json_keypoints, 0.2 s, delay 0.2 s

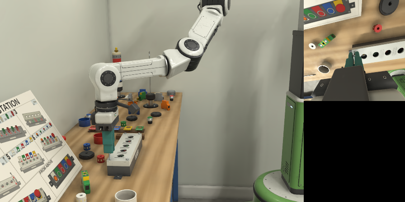R 683 544 90, 0 0 -100, 0 -100 0, 8. Base. Camera 435 1451 459, 12 -97 -23, -99 -12 -3
{"arm": {"points": [682.9, 543.8, 209.8, 683.3, 557.3, 89.8, 683.3, 529.7, 89.8]}, "base": [0.0, 0.0, 0.000]}

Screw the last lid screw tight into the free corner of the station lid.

{"arm": {"points": [683.0, 543.7, 205.9, 683.3, 553.5, 85.9, 683.3, 533.5, 86.0]}, "base": [0.0, -0.1, 0.000]}
